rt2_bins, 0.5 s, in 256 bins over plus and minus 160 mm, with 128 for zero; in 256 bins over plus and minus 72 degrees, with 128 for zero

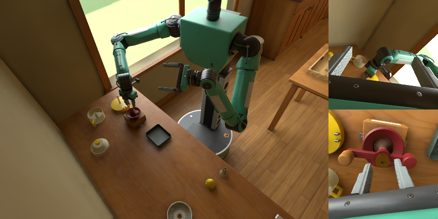R 564 -268 175, 4 -1 -100, -17 99 -2, 40. L 526 22 521, 40 -91 -7, -82 -39 41, 110. Base. Camera 1056 524 1126, -47 -46 -76, -63 77 -8

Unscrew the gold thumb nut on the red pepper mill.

0 128 127 111 128 131 128 161 128 128 128 128 128 128 0 128 128 128
